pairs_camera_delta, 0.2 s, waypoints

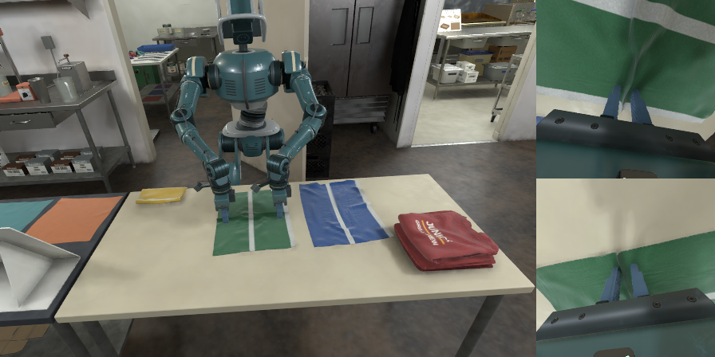R -157 145 1118, 5 85 53, -9 -52 85, 19. L 42 128 1127, 5 84 53, -8 -53 84, 19. Base. Camera 1524, -5 -85 -53

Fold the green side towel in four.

R: position x=-1 y=+4 z=+2 rotation rx=-0.3 ry=+0.0 rz=-0.1 grip=-7 | L: position x=+1 y=+4 z=+3 rotation rx=+0.3 ry=+0.1 rz=+0.0 grip=-7 | base forward=+0 left=+0 turn_left=+0.0
